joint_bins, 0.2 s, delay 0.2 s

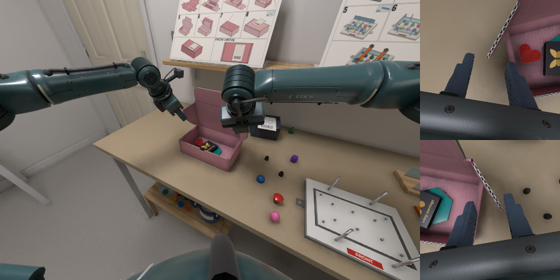R joints 110 21 -99 103 -105 93 -97, 508 -79 150, 51 -23 -83, -10 -97 21, 36. L joints 107 40 -102 88 89 -60 -3, 612 159 146, 50 -23 -84, -73 -63 -26, 41. Torso joints 250. Base. Camera 115 6 411, 78 6 -62, 7 -100 0

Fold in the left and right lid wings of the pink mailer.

124 120 132 121 126 131 167 18 132 126 123 137 125 129 180 20 128 128 128 128
